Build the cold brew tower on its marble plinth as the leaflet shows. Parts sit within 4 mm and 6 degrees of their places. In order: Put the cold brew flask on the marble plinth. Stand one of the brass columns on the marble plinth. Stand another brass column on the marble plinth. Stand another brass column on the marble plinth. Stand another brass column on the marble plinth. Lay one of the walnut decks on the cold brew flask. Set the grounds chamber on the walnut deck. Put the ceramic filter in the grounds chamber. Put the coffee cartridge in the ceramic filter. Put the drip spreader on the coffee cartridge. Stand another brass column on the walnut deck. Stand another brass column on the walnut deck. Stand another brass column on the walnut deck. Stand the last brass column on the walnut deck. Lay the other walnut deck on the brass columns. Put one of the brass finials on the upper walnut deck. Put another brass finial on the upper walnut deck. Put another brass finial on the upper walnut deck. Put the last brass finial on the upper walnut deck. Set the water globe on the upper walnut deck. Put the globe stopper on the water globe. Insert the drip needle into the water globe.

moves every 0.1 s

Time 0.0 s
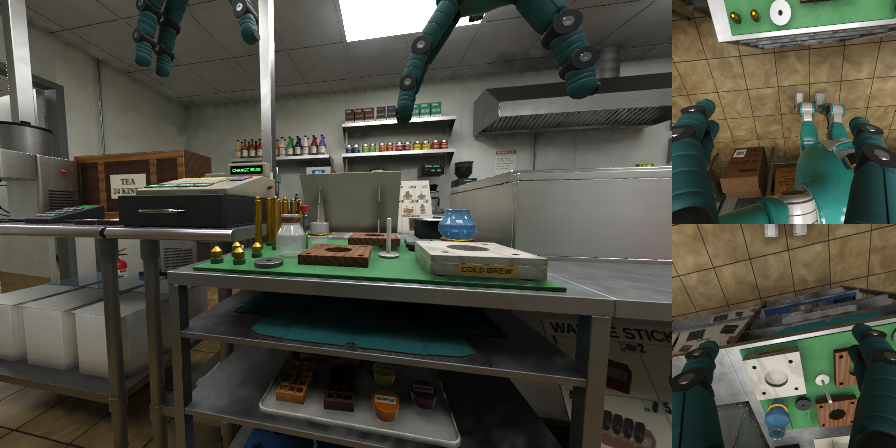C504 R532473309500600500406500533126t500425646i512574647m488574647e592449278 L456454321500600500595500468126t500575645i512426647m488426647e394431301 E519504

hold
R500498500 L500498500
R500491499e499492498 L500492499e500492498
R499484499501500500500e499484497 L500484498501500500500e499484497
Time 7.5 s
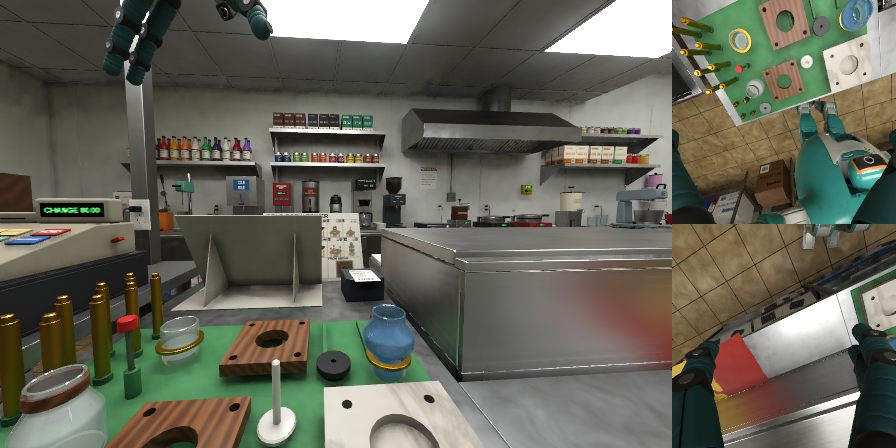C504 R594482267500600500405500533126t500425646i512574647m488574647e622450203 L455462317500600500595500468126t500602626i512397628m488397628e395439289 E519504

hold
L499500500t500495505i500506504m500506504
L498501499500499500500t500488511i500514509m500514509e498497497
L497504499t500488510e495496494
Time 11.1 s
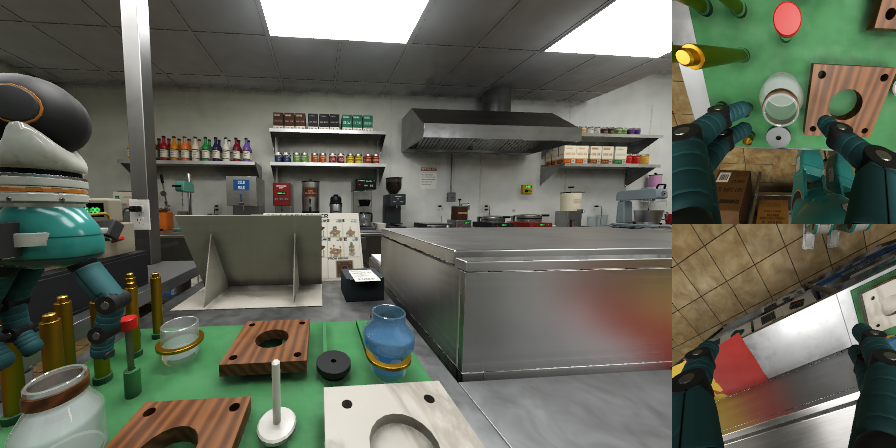C504 R594482267500600500405500533126t500425646i512574647m488574647e622450203 L423538309500600500600500507066t500542646i512460646m488460646e366457267 E519504

L499505500
hold
hold
hold
L501504499
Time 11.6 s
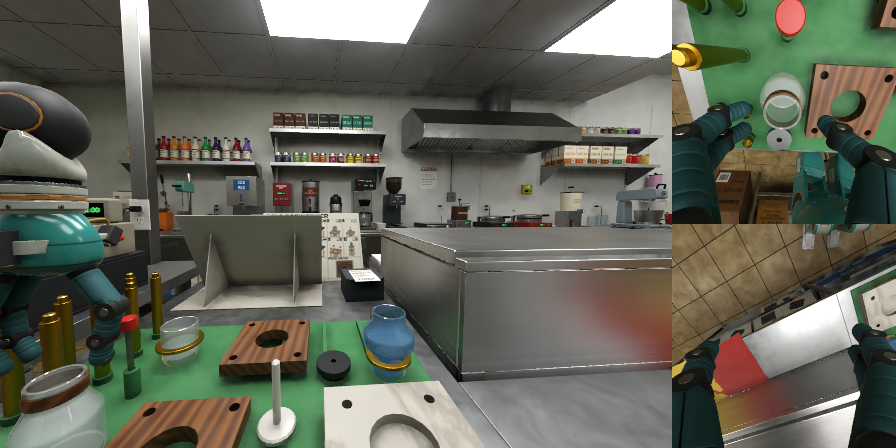C504 R594482267500600500405500533126t500425646i512574647m488574647e622450203 L423539309500600500600500507066t500542646i512460646m488460646e366457267 E519504

L501509498
L500515498
L500519499t500496500i500504500m500504500
L500517500t500488500i500512500m500512500
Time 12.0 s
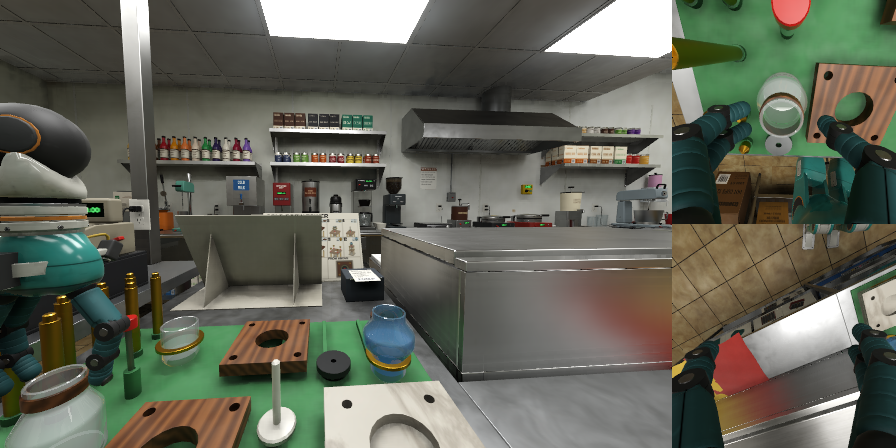C504 R594482267500600500405500533126t500425646i512574647m488574647e622450203 L423545309500600500600500507065t500542646i512460646m488460646e366459269 E519504

L500511500t500488500i500512500m500512500
L500505500t500488500i500512500m500512500
L500502500t500496499i500503500m500503500
Lt500488496i500509498m500509498
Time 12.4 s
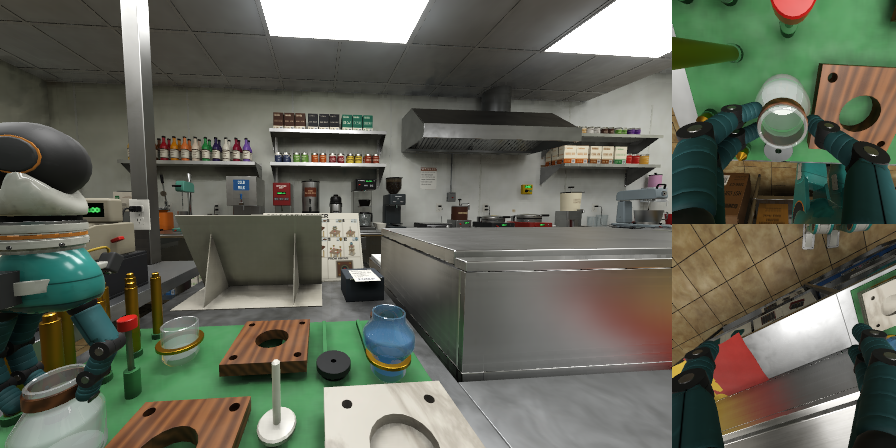C504 R594482267500600500405500533126t500425646i512574647m488574647e622450203 L423549309500600500600500507040t500529646i512472647m488473647e367459270 E519504

Lt500480493i500516496m500515496
Lt500474490i500521494m500520494
Li500520494
Lt500474490i500523493m500521494
hold
Lt500476491i500521494m500519494
Lt500482494i500516496m500514496
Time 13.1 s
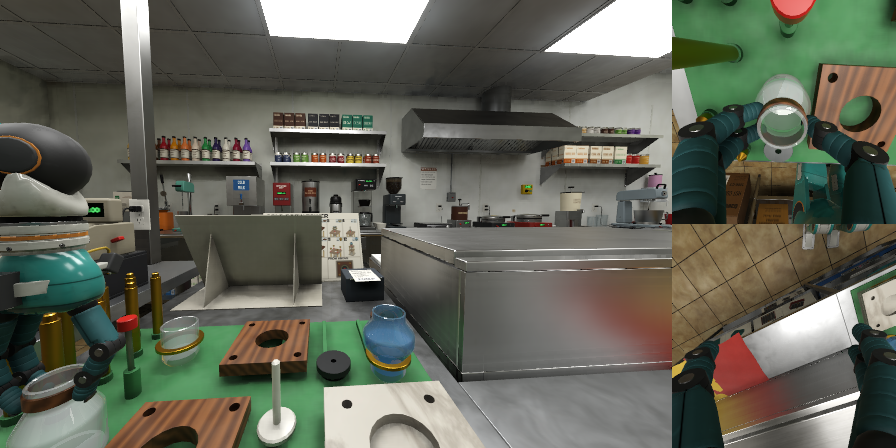C504 R594482267500600500405500533126t500425646i512574647m488574647e622450203 L423549309500600500600500507035t500526645i512473646m488475646e367460270 E519504

L500498500
L500493500
L500485500
L504476500500499500500
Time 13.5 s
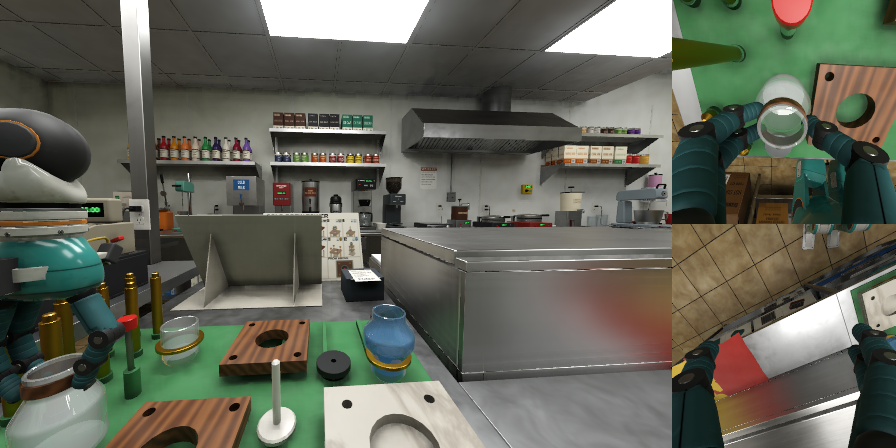C504 R594482267500600500405500533126t500425646i512574647m488574647e622450203 L423544309500600500600500507035t500526645i512473647m488475646e366459269 E519504

L510471500
L524471499500498500500t500480493i500518495m500515495
Re500500501 L539474498500497500500t500477492i500520494m500517495e516496524
L548479498499496500500t500475490i500522493m500519493e524496534
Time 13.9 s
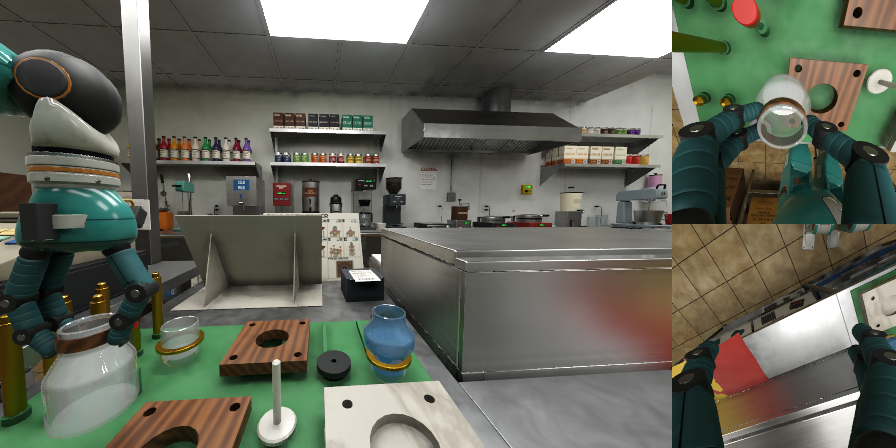C504 R594481267500600500405500533126t500425646i512574647m488574647e622450203 L436532308500600500599500511035t500526645i512473647m488475646e370457274 E519504

L551482498499496500500t500474489i500523492m500520493e529497537
L552485498500495500500e533497537
L553486498500495499500
L553488498500496499500
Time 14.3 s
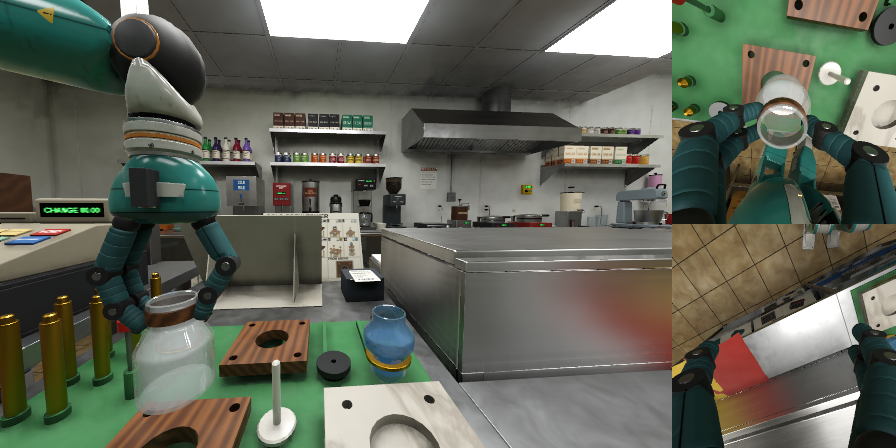C504 R594482267500600500405500533126t500425646i512574647m488574647e622450203 L459526307500600500598500518034t500526645i512473646m488475646e384456290 E519504

L553490498500496500500
L554493497500496500500
L554496498500496500500e551496524
L554499498500495499500
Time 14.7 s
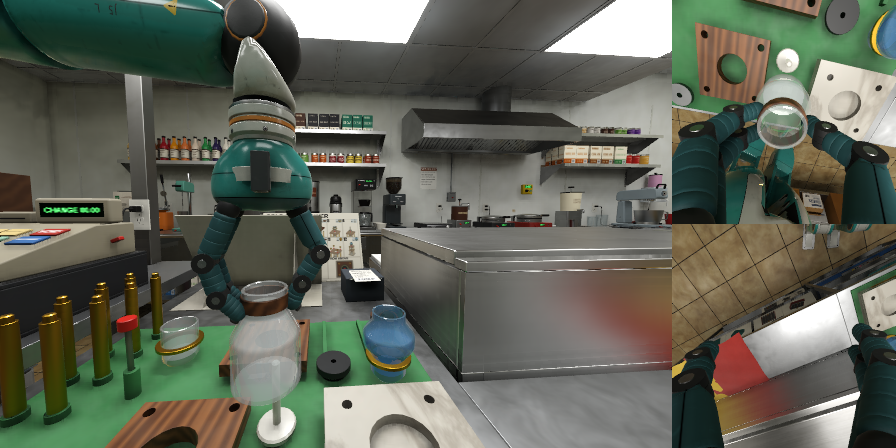C504 R594482267500600500405500533126t500425646i512574647m488574647e622450203 L482524307500600500597500524034t500526645i512473646m488475646e406455303 E519504

L554502498500495499500
L552508498500496499500
L551513498500496499500
L545520498500496500500
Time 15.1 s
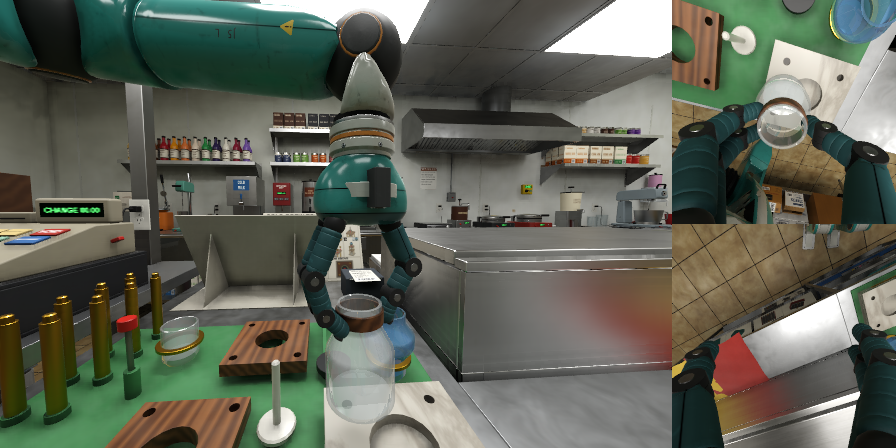C504 R594482267500600500405500533126t500425646i512574647m488574647e622450203 L505528306500600499595500531034t500526645i512473646m488475646e429457309 E519504

L537524498501497500500
L524522499501498499500
L512516500e512506501
L504508500
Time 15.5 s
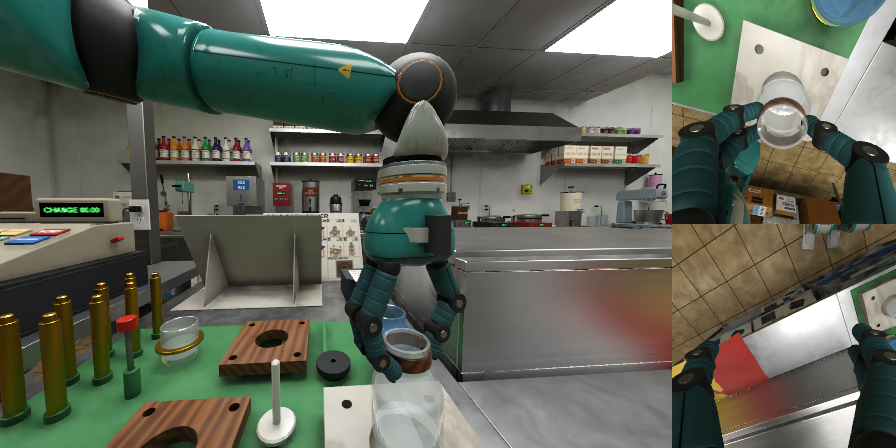C504 R594482267500600500405500533126t500425646i512574647m488574647e622450203 L514536305500600500594500533034t500526645i512473646m488475646e441462310 E519504

hold
hold
hold
L499500500
L499502500
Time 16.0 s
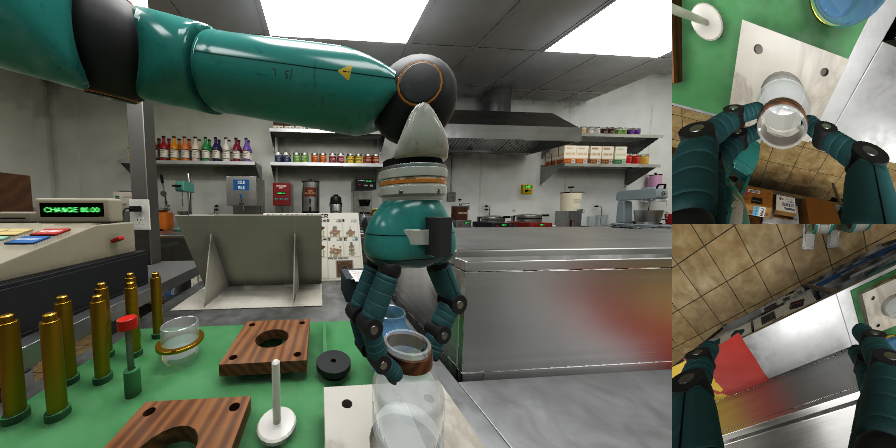C504 R594481267500600500405500533126t500425646i512574647m488574647e622450203 L514536305501600500594499533034t500526645i512473646m488475646e441462310 E519504

L499504499
L499505499
L500506499
L500506499
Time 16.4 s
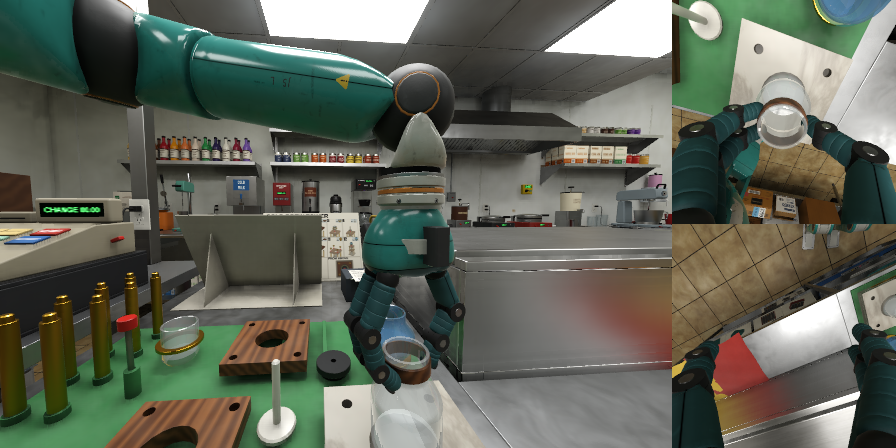C504 R594481267500600500405500533126t500425646i512574647m488574647e622450203 L514539305501600500594499533034t500526645i512473646m488475646e441463310 E519504

L500505500
L500505500
L500505500
L500505500
